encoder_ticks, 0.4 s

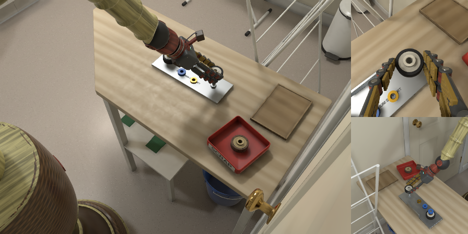R joints 2 29 47 72 -108 21 -47, 782 -114 104, 57 -35 -74, -53 -85 0, 56. Torso joints 264. Camera 185 -571 926, 37 42 -83, 71 -70 -3
2066,2380,2585,2867,818,2285,1510,56,264

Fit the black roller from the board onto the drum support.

2066,2406,2640,2805,758,2293,1576,52,264
